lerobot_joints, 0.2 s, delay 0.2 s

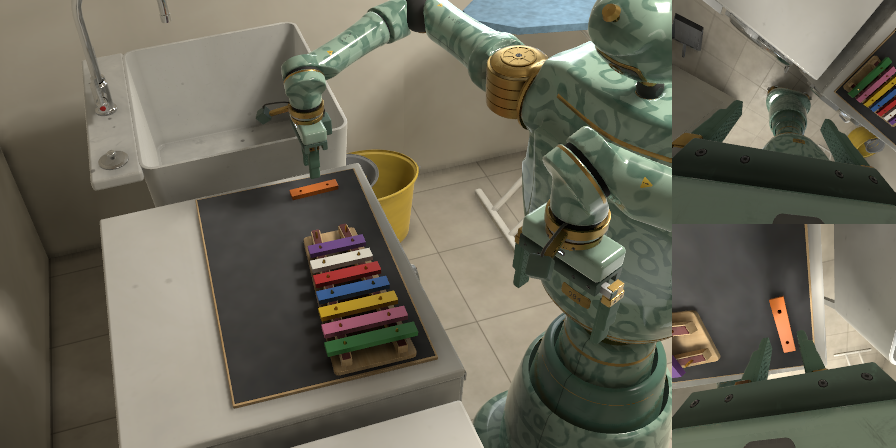R joints 95 107 -95 110 -121 97 -6, 299 -564 77, 1 0 -100, -36 -93 -1, 37. L joints 138 34 -100 105 163 -116 108, 415 133 328, 0 0 -100, 0 -100 0, 110. Torso joints 299. Base. Camera 996 492 1056, -43 -61 -67, -78 62 -6
{"right_j1.pos": 94.5, "right_j2.pos": 107.1, "right_j3.pos": -94.7, "right_j4.pos": 109.6, "right_j5.pos": -120.9, "right_j6.pos": 96.7, "right_j7.pos": -5.9, "right_grip.pos": 33, "left_j1.pos": 138.2, "left_j2.pos": 33.9, "left_j3.pos": -99.9, "left_j4.pos": 104.6, "left_j5.pos": 163.0, "left_j6.pos": -115.8, "left_j7.pos": 107.7, "left_grip.pos": 100, "t1.pos": 298.8, "forward.pos": 0.0, "left.pos": 0.0, "turn_left.pos": 0.0}

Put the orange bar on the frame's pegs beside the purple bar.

{"right_j1.pos": 93.4, "right_j2.pos": 105.8, "right_j3.pos": -99.9, "right_j4.pos": 108.4, "right_j5.pos": -119.4, "right_j6.pos": 88.7, "right_j7.pos": -2.2, "right_grip.pos": 33, "left_j1.pos": 138.2, "left_j2.pos": 33.9, "left_j3.pos": -99.9, "left_j4.pos": 104.6, "left_j5.pos": 163.0, "left_j6.pos": -115.8, "left_j7.pos": 107.7, "left_grip.pos": 100, "t1.pos": 298.8, "forward.pos": 0.2, "left.pos": 0.1, "turn_left.pos": 0.0}
